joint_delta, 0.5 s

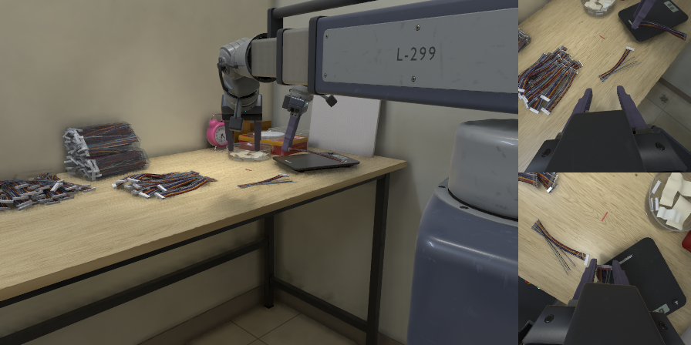R joints 16 149 138 11 -79 -46, 767 -325 817, 23 13 -96, 49 -87 0, 29. L joints -17 69 78 20 -56 -34, 682 -90 860, 45 -43 -78, -70 -72 0, 47. Torso joints 557. Camera -26 539 1040, 70 -67 -25, -69 -72 0

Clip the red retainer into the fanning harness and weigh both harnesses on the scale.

R573522523481519587471 L446548548616479338500
